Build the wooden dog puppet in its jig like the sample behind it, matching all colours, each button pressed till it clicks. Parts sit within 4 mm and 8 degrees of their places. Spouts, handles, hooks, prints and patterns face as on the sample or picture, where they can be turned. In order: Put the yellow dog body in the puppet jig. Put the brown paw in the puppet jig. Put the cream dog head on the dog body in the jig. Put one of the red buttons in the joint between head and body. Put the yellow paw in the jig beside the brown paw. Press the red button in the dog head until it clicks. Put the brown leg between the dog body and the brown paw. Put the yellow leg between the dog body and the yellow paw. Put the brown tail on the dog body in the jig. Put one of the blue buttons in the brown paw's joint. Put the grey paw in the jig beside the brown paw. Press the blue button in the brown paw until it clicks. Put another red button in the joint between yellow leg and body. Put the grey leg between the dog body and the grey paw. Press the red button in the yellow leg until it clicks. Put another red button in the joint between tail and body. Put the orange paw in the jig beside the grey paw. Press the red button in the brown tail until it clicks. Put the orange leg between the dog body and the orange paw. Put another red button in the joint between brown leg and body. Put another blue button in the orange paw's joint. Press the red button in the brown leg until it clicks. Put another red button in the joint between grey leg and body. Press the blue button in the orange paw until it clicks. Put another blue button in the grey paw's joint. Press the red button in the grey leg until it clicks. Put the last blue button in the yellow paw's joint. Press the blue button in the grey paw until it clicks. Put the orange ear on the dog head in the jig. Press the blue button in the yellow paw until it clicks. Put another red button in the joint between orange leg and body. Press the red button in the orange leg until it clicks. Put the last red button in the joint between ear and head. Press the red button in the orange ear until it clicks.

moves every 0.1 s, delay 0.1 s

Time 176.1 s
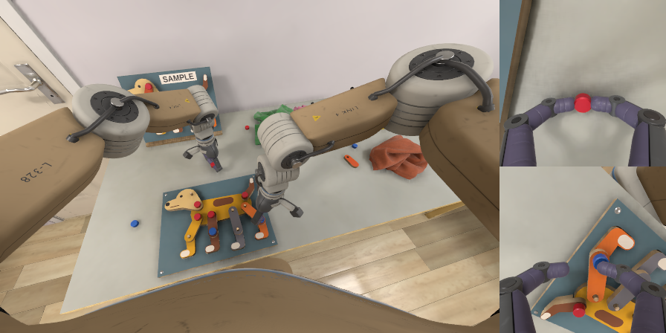C554 R514626296499600499433499426034t500476630i500527638e561532302 L464638348499600500435499576015t500516629i500485630e444544301 E500553

R524496505i500496494 L522484448
R541497510i500495492e538492501 L526485441
R556497514 L528486438e496491501
R563497516i500498497 L528487438e505490499
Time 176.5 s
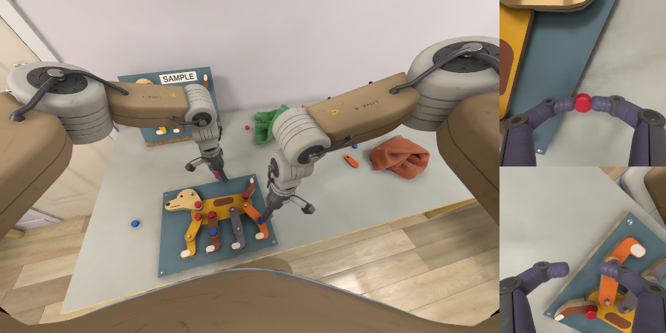C554 R524625299500600500433500425032t500476630i500525634e570530303 L473632330500600502435499576015t500516629i500485630e433538303 E500553

R567498517500499499500 L525487441e513487500
R566498517 L522489448e517489499
R567498518 L516493460
R566498517 L509496476
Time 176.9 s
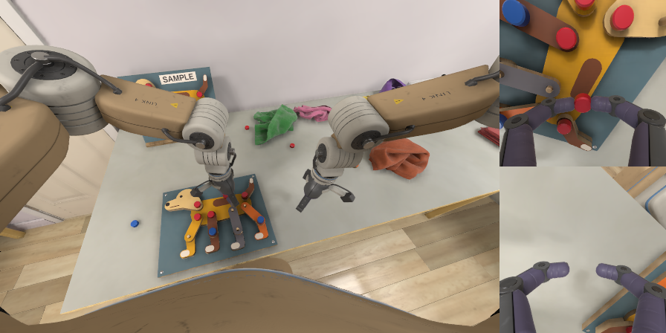C554 R550624306500600500434500425031t500476630i500523631e595527299 L483627307500600502435498576015t500516629i500485630e436532302 E500553

R565498517 L503498490
R565499517500499499500
R564499518
R565498518
